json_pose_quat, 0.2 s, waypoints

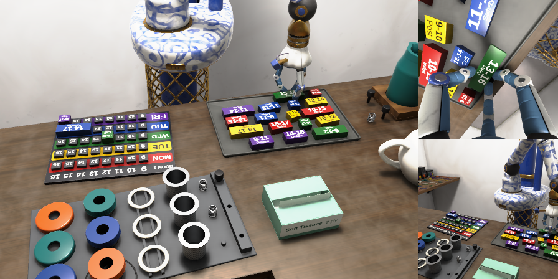R 269 390 26, 8 2 -100, -97 -24 -9, 28, tips 0 -34 146, 15 8 146, -12 8 145. Base. Camera 1272 171 706, -75 -2 -66, -4 100 1
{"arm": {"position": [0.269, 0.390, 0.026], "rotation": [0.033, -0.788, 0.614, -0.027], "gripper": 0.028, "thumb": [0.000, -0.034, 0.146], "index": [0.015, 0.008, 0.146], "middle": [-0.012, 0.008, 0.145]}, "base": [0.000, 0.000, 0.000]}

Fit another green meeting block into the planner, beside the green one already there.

{"arm": {"position": [0.269, 0.391, 0.034], "rotation": [0.037, -0.786, 0.616, -0.029], "gripper": 0.012, "thumb": [0.000, -0.029, 0.145], "index": [0.016, 0.007, 0.146], "middle": [-0.012, 0.004, 0.144]}}
